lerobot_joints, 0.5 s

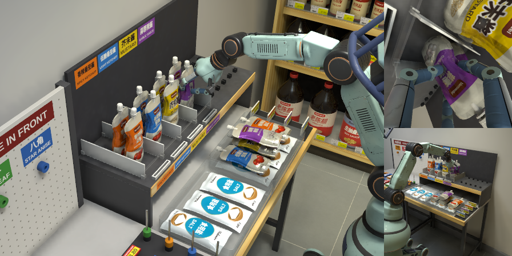R joints 8 16 79 12 36 -17, 669 -61 271, 61 2 -79, 79 4 61, 38, tips 0 -18 145, 26 12 147, -30 15 147. Torso joints 118. Base. Camera 9 1290 1214, 34 -72 -60, -89 -46 4
{"j1.pos": 7.7, "j2.pos": 16.3, "j3.pos": 78.8, "j4.pos": 11.7, "j5.pos": 35.8, "j6.pos": -16.5, "grip.pos": 27, "thumb_x.pos": 0.0, "thumb_y.pos": -18.2, "thumb_z.pos": 144.9, "index_x.pos": 26.5, "index_y.pos": 12.4, "index_z.pos": 146.5, "middle_x.pos": -30.5, "middle_y.pos": 15.1, "middle_z.pos": 146.8, "t1.pos": 117.9, "forward.pos": 0.0, "left.pos": 0.0, "turn_left.pos": 0.0}

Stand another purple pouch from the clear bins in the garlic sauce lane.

{"j1.pos": 7.9, "j2.pos": 16.3, "j3.pos": 79.7, "j4.pos": 12.2, "j5.pos": 35.0, "j6.pos": -17.1, "grip.pos": 35, "thumb_x.pos": 0.0, "thumb_y.pos": -33.6, "thumb_z.pos": 147.1, "index_x.pos": 28.2, "index_y.pos": 16.3, "index_z.pos": 146.8, "middle_x.pos": -28.1, "middle_y.pos": 16.3, "middle_z.pos": 146.7, "t1.pos": 117.9, "forward.pos": 0.0, "left.pos": -0.1, "turn_left.pos": 0.0}
